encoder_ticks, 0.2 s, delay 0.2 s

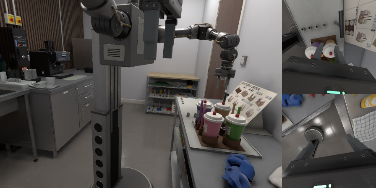R joints -9 124 11 117 -73 30 128, 371 -512 461, 0 0 -100, 0 -100 0, 110. L joints 101 33 -117 88 -69 10 46, 571 295 257, -1 -1 -100, 99 -15 0, 36. Torso joints 903. Base. Camera 462 -822 463, -37 89 -27, 92 39 5
1945,3465,2172,3377,1217,2389,3499,110,3195,2420,720,3049,1259,2166,2575,36,903,0,0,2048

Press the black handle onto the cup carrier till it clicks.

1945,3464,2172,3376,1217,2389,3498,110,3179,2433,731,2951,1236,2181,2677,36,902,0,0,2048
